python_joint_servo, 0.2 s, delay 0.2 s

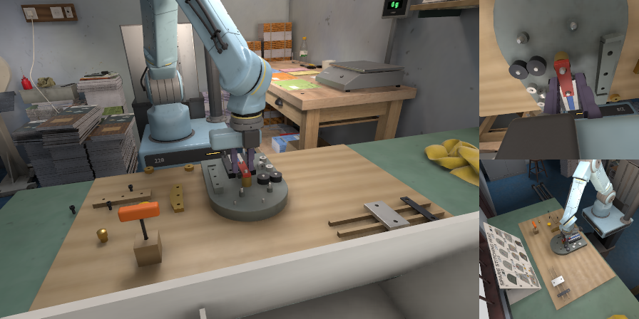R joints -6 34 21 109 -31 46 26, 509 172 74, 0 0 -100, 0 -100 0, 23. Torso joints 506. Camera 1021 46 349, -88 19 -44, 23 97 -4
arm.servo_j([-0.101, 0.598, 0.362, 1.908, -0.533, 0.805, 0.449])
arm.gripper.move(0.023)
torso.move(0.506)

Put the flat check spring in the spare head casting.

arm.servo_j([-0.138, 0.590, 0.389, 1.810, -0.574, 0.900, 0.468])
